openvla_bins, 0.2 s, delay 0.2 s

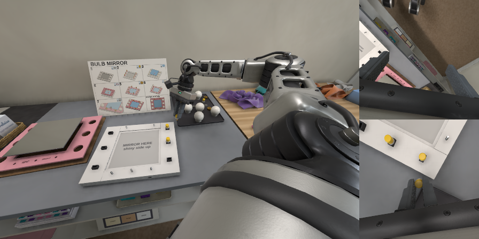R -10 -22 562, -25 88 39, -73 -44 53, 14. L -320 65 -27, 0 77 63, -68 47 -57, 110. Base. Head -48 39. Camera 430, 0 -77 -63

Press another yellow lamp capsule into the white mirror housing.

124 148 105 128 77 86 1 128 128 128 128 128 128 255 128 128 128 128 128
